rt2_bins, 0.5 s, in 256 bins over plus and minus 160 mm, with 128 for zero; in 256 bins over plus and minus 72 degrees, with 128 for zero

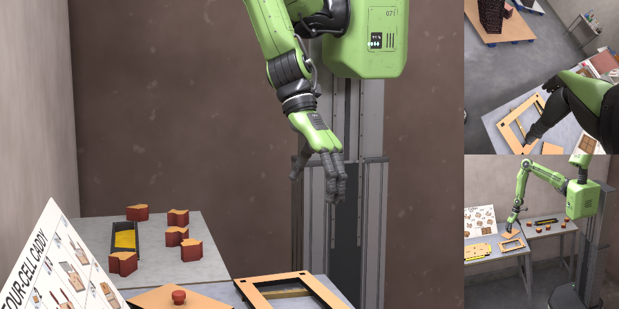R 460 -301 222, -14 -12 -98, 89 42 -18, 96, tips 15 -12 123, 21 106 124, 4 106 125, -13 107 122. Base. Camera 1475 -705 474, -96 23 -17, 24 97 -1

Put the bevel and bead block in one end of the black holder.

0 130 128 127 128 128 128 0 128 128 128 128 128 128 128 128 128 128 128 128 114 128 125
